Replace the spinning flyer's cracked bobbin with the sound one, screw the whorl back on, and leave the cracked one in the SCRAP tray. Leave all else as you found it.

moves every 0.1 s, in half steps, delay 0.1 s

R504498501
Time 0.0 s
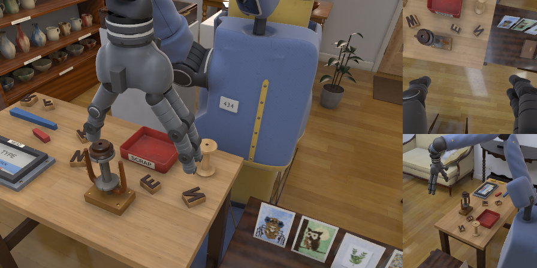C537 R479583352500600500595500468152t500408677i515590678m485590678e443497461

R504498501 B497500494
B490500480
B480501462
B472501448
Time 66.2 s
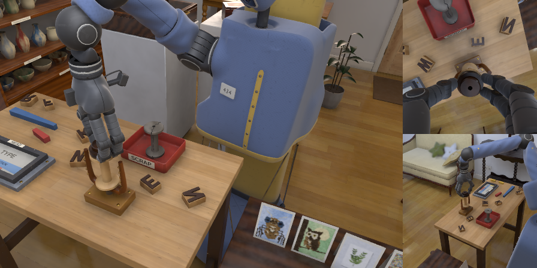C537 R449615390500600500549500413043t500465676i515531678m485531677e413523495

R502498501500594500500
R502498501500596500500e491512495
R500498500500596500500t500512497i500491498m500492498
R502498501500594500500t500503500i500498500m500498500e499502498
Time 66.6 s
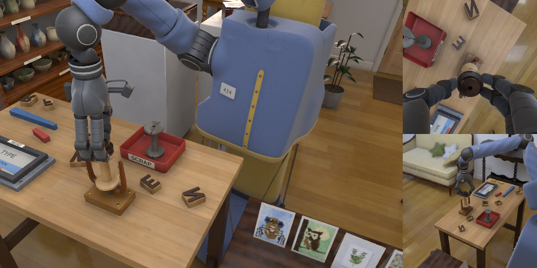C537 R449615390500600500482500402043t500465676i515531678m485531678e412524495

R502498501500592500500t500499500i500501500m500501500e508490502
R502498501500566500500t500498500i500503500m500503500
R502498501500528500500t500497500i500503500m500504500
R502498501500506500500t500495500i500507500m500505500
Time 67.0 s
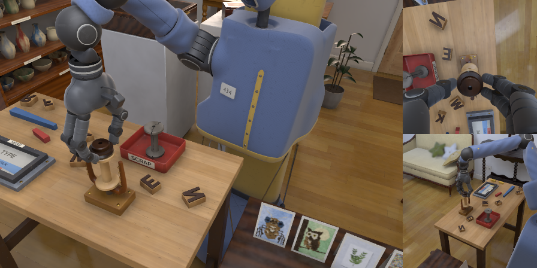C537 R449616390500600500440500420049t500462677i515534678m485534678e412523495

Rt500494500i500508500m500506500
R504498501t500496500i500506500
R504498501500498500500t500499500
R504498501500470500500e524472509
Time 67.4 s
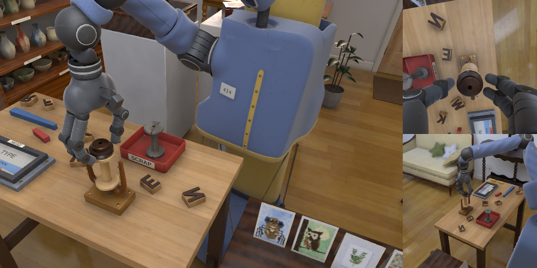C537 R449616390500600500440500420060t500457677i515541678m485539678e412523495

R504496501500432500500e539458515
R504494501499408502500
R502498501499400502500e520478510
R500498500500398500500
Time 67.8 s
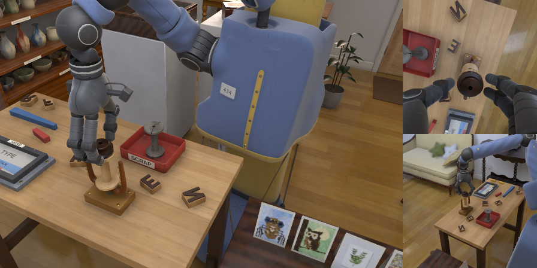C537 R449616390500600500495500400060t500458677i515541678m485540678e420515498

R502496501500404500500
R502496501498410499500
R504498501498408499500
R502498501500402500500
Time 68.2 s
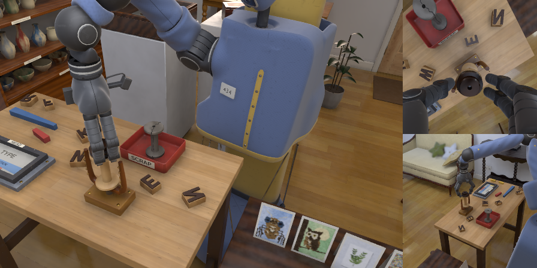C537 R449615390500600500552500415060t500458677i515541678m485540678e422513499

R504496499499398502500e526480503
R504496499499396502500
R504498501500396500500e529476506
R502498501500396500500
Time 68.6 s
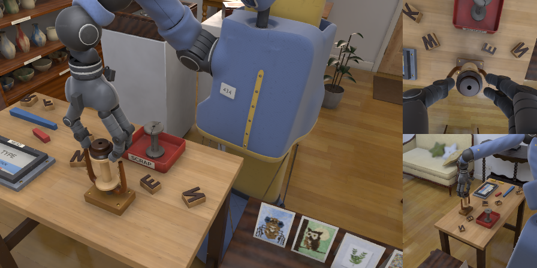C537 R449616390500600500598500482060t500458677i515541678m485540678e429507501

R504496501500396500500e531478507
R504496501498396499500
R504498501498398501500e533478507
R502498501499398502500
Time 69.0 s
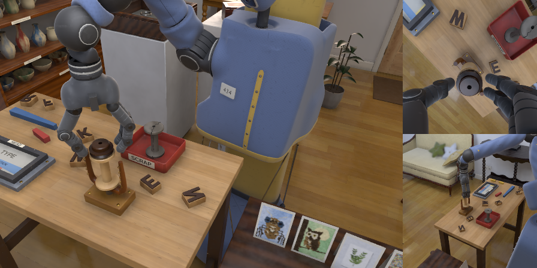C537 R449616390501600500588499547060t500458677i515541678m485540678e434504502

R504496499499396502500e539476501
R502496499500394500500
R502496501500394500500e539478503
R502498501498392499500
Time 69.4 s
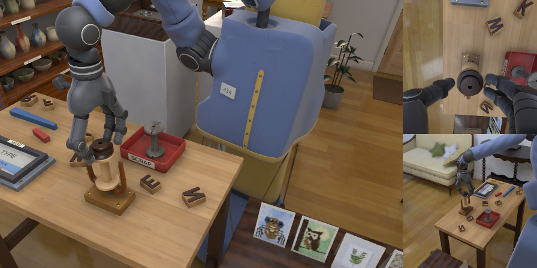C537 R449616390500600501522499598060t500458677i515541678m485540678e445497503

R504496501498392499500e545478502
R504498501500394500500t500505500i500495500m500496501
R504496501499398502500e521492498
R502498501498400499500t500505500i500495500m500495500e496502499
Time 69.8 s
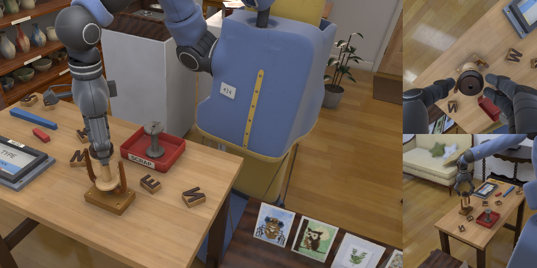C537 R450615390500600501448499585054t500461677i515538678m485538678e453493503

R501498502498400499500t500506500i500495500m500494500e492504500
R501498502500406500500t500506500i500494500m500494500e490504497
R506498500500470500500t500501500m500495500e443528494
R504498499500550500500i500499500m500499500e391556488
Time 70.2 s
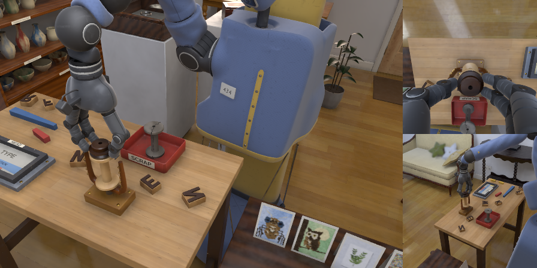C537 R450615390500600500411500546046t500465677i515534679m485534679e449495504

R500500500500596500500t500506498i500494498m500494498
R502498501502606501500t500514496i500490497m500489497
R506496502502606501500t500521494i500486496m500486496
R506496502500606500500
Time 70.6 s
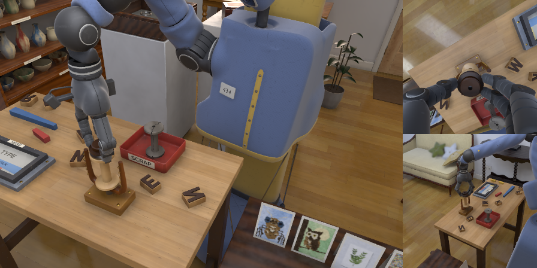C537 R449616390500600500454500589044t500466677i515532678m485532678e436502502

R504496501500606500500
R506496502500604500500m500486497
R506496502502604501500e470526487
R506496502502604501500
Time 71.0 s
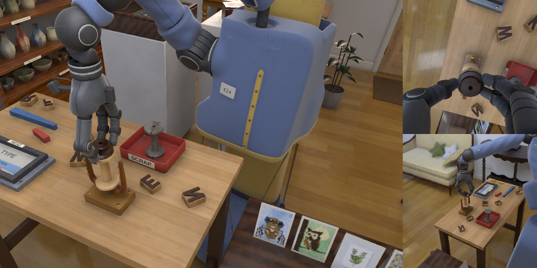C537 R449616390500600500537500593043t500466677i515532678m485532678e425510500

R506496502500604500500e474526489
R506496502500604500500
R506496502501606498500e472526488
R506496500501604498500
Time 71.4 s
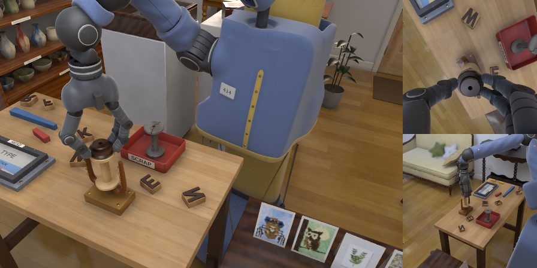C537 R449616390500600500591500542043t500466677i515532678m485531678e420515498

R506496500500602500500
R506496500500600500500e480524488
R506496500501600498500
R506496500501600498500
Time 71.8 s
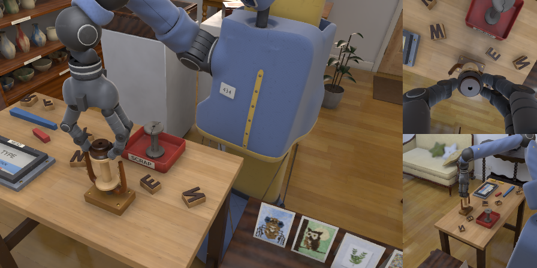C537 R449616390500600499598500479043t500466677i515531678m485531678e416518497

R504498499500600500500e483522487
R506496500502598501500
R506496500500596500500e486520490
R504498499501594498500e498502499
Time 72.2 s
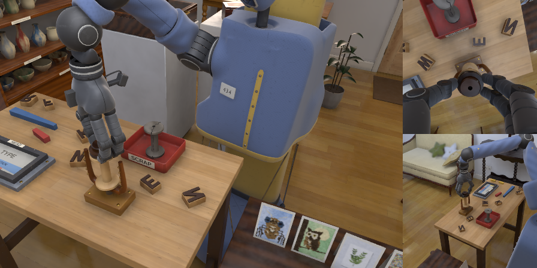C537 R449616390500600500552500415043t500466677i515531678m485531678e412523495

R504496499500594500500e506492502
R504496499500596500500e497504497
R504498499500598500500t500515496i500491498m500490497
R504498499500596500500t500505499i500497499m500497499e485520494
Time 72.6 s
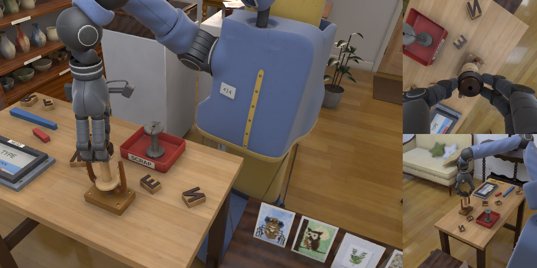C537 R449616390500600500486500401043t500466677i515531678m485531678e412524494

R504496499500594500500t500499500i500501500m500501500e503496503
R504496499500572500500t500498500i500502500m500502500e509488507
R504498501500536500500t500497500i500503500m500503500
R502500501t500496500i500504500m500504500
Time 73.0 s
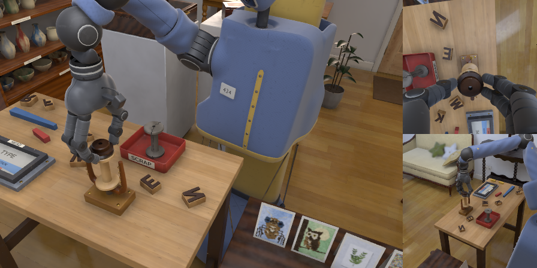C537 R450616390500600500440500420048t500463677i515534678m485535678e413522495

Rt500494500i500508500m500508500
Rt500496500i500506500m500506500
hold
R504496499500488500500i500501500m500501500e511488505
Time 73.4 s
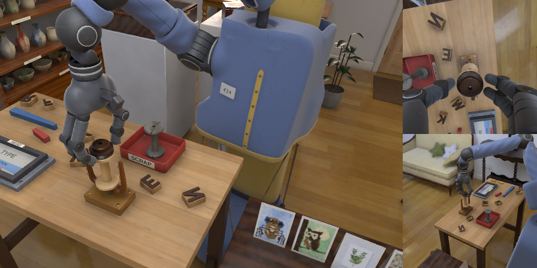C537 R449616390500600500440500420060t500458677i515540678m485541678e413523495

R504496499500452500500e531464515
R504496501499418502500e533462516
R503496503498402501500e523474513
R500498500498398499500
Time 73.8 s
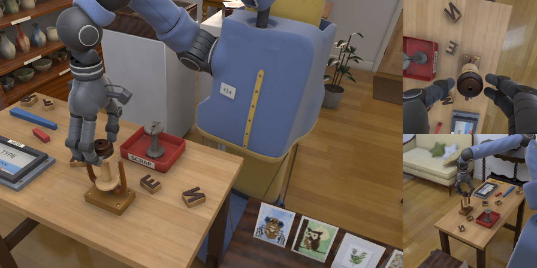C537 R450616390500600500485500401060t500458677i515540678m485541678e419515498

R500498500500402500500e519482507
R502496501500406500500e512488503
R504496501500410500500
R502496501500406500500
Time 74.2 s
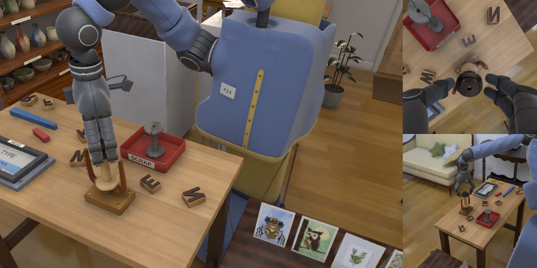C537 R449616390500600500552500415060t500458677i515540678m485541678e422512499

R502496501500400500500e521482506
R504496501499396502500
R504498501499396502500e527478506
R504496499498396499500
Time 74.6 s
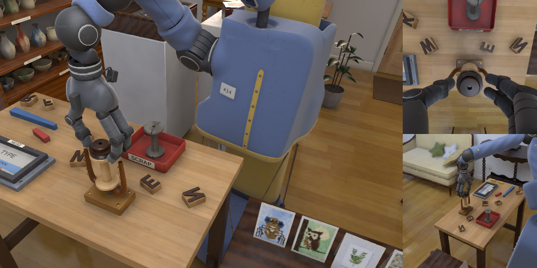C537 R449616390500600500596500472060t500458677i515540678m485541678e428508500

R502496501500396500500e529478506
R502498501500396500500e536474506
R504496501500396500500
R504496501498396499500
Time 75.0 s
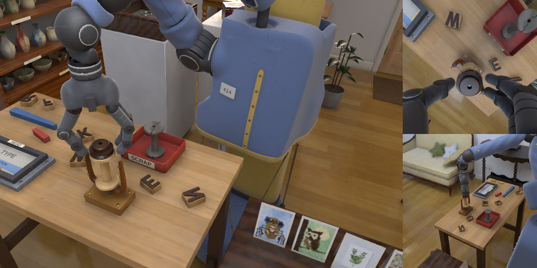C537 R449616390501600501589499546060t500458677i515540678m485541678e435502502

R504498501498396501500e536478504
R502498501499396502500
R504496499499394502500e543476502
R502496499500392500500
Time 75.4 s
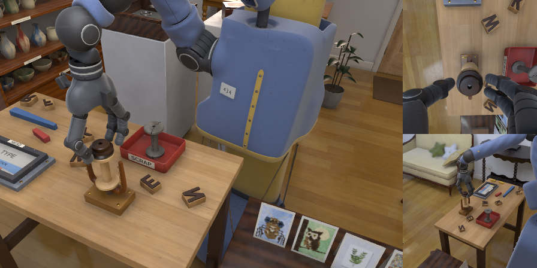C537 R449616390500600501532499595060t500458677i515540678m485541678e444497503

R502496501498394499500e543480504
R502498501498396499500t500503500i500498500m500497500
R503496503498398499500t500505500i500495500m500495500e525488501
R504496501500400500500t500505500m500495500e507498498
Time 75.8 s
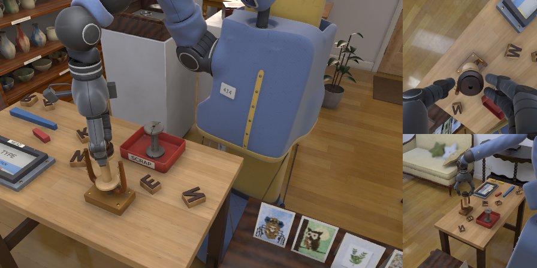C537 R449615390500600500457500590056t500460677i515539678m485539678e453493504

R502498501500402500500t500506500i500495500m500494500e497502497
R502498501500402500500t500506500i500495500m500494500e495504496
R504498501499426502500t500506500i500495500m500494500e476510497
R504498501499502502500t500500499i500495500m500499499e419540494
